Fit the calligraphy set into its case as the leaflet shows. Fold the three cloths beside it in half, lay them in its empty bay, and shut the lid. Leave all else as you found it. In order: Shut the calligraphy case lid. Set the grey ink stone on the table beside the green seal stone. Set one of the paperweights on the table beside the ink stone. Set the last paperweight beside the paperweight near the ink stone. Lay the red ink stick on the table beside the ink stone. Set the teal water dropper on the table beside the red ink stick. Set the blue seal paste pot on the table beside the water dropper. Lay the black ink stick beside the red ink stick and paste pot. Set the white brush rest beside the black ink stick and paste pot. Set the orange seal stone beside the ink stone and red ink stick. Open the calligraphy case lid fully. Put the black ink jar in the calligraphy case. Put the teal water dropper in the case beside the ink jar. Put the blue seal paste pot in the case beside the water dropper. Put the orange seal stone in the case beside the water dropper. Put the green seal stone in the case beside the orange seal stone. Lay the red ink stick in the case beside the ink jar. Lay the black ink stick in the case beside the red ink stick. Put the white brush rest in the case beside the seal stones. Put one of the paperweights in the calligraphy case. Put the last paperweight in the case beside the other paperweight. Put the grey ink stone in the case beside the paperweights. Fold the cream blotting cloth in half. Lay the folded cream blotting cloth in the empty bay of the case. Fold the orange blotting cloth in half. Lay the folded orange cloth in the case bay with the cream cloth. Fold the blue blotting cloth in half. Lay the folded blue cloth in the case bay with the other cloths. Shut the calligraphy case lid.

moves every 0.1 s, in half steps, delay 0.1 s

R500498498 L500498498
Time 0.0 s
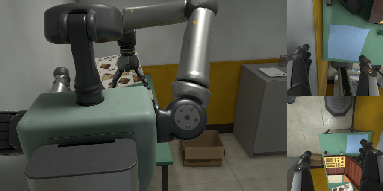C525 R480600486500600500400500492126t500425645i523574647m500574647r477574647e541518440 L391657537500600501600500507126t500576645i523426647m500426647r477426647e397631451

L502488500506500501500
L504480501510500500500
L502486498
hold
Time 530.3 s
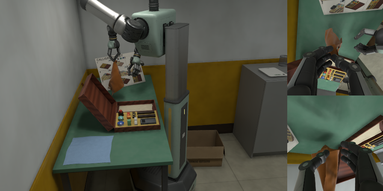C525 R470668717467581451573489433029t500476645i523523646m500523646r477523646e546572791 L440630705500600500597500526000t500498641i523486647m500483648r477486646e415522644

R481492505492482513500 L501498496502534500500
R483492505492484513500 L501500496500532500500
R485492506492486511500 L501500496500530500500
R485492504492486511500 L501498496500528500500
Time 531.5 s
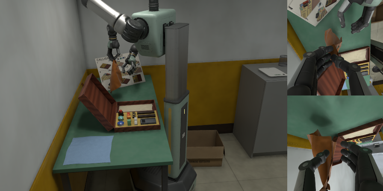C525 R460664721469563429591499459029t500476645i523523646m500523646r477523646e542573791 L440630705500600500595500468000t500497641i523486647m500483648r477486646e417519644

R496496499497496504500 L501498496500508500500
hold
R500498498500498500500 L503500496500502500500
R500498498500498500500
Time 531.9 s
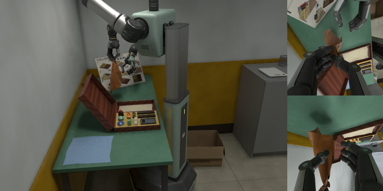C525 R459664721470562427592500462029t500476645i523523646m500523646r477523646e541574791 L440630704500600500593500464000t500497641i523486647m500483648r477486646e417519644

Re490494500
L500498498
hold
R501500496 L501498496
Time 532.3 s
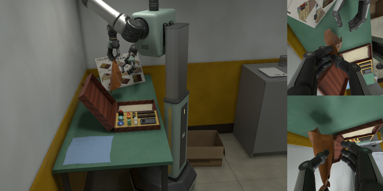C525 R459664722470561427593500462029t500476645i523523646m500523646r477523646e540573791 L440630705500600500593499463000t500497641i523486647m500483648r477486646e417518644

hold
hold
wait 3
R503500496498502502500t500502500i500498500m500498500r500498500
R503502494i500499500m500499500r500499500
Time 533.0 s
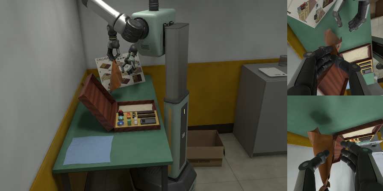C525 R459664721470561427593500462029t500476645i523523646m500523646r477523646e540573791 L440630705500600500593499463000t500497641i523486647m500483648r477486646e417518644

R503504492495504503500t500507498i500497499m500497499r500497499
R502504490493506505500t500502500i500498500m500498500r500498500
R504506490491506505500t500503499
R504506490491506505500t500499501i500500501m500500501r500500501
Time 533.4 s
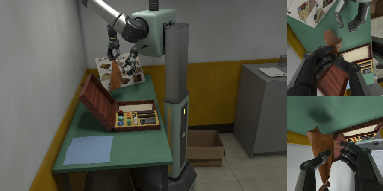C525 R460665720466557425591501459023t500480644i523521646m500520646r477520646e542575791 L440630705500600500593499463000t500497641i523486647m500483648r477486646e417518644

R504506490491506505500t500501500
R502504490493506505500t500499501i500499500
R504506490493506505500i500499500
R504506488491506505500
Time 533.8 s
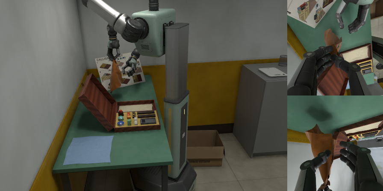C525 R460666719461551424589501455023t500479645i523520647m500521647r477520647e544577790 L440630705500600500593499463000t500497641i523486647m500483648r477486646e417518644

R504506490491508505500t500499500
R502506490493508505500
R504506490493506505500
R504506490491506505500
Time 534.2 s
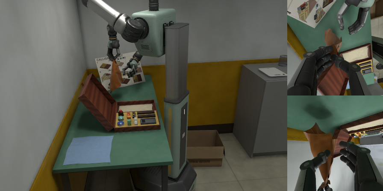C525 R460668717455545423587501450024t500478645i523520647m500521647r477520647e546581789 L440630705500600500593499463000t500497641i523486647m500483648r477486646e417518644

R504506490491506505500
R502506490493506505500
R502506488493506503500
R500506486493504503500
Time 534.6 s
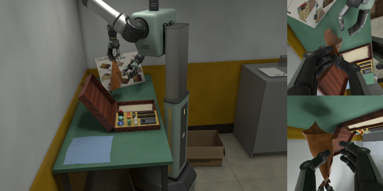C525 R461670716450539422584501446024t500478645i523520647m500521647r477520647e548584789 L440630705500600500593499463000t500497641i523486647m500483648r477486646e417518644

R497506483493504503500
R493508481495504503500
R489508478
R485508477
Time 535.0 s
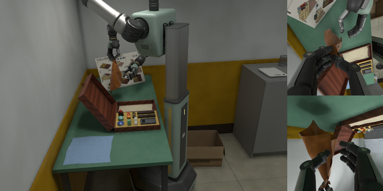C525 R460672712447534422583500444024t500478645i523520647m500521647r477520647e547588787 L440630705500600500593499463000t500497641i523486647m500483648r477486646e417518644

R486510475500500500500
R486510473
R484510473
R484508475
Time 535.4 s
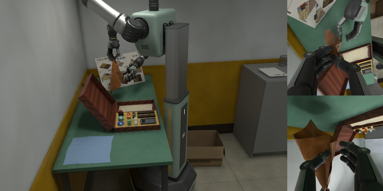C525 R456674707447534422583500444024t500478645i523520647m500521647r477520647e543591786 L440630705500600500593499463000t500497641i523486647m500483648r477486646e417518644

R487506478
R492502487
R497500491
hold
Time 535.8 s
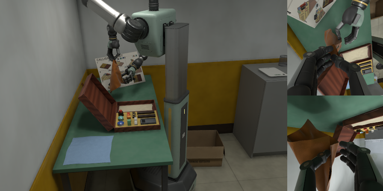C525 R454675704447534422583500444024t500478645i523520647m500521647r477520647e539594785 L440630704500600500593499463000t500497641i523486647m500483648r477486646e417518644

hold
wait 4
Rm500499500r500499500
R498500498t500503500i500496500m500495500r500496500
R496500497t500505500i500495500m500494500r500494500
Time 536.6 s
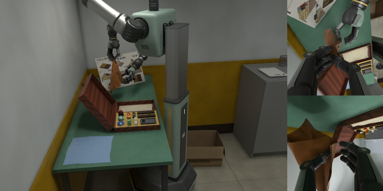C525 R454675704447534422583500444024t500478645i523520647m500520647r477520647e539594785 L440630705500600500593499463000t500497641i523486647m500483648r477486646e417518644

R495500495i500495500m500494500r500494500
R495500495t500505500i500495500m500494500r500494500
R495500495t500505500i500495500m500494500r500494500
R497500495t500505500i500495500m500494500r500494500e488500500
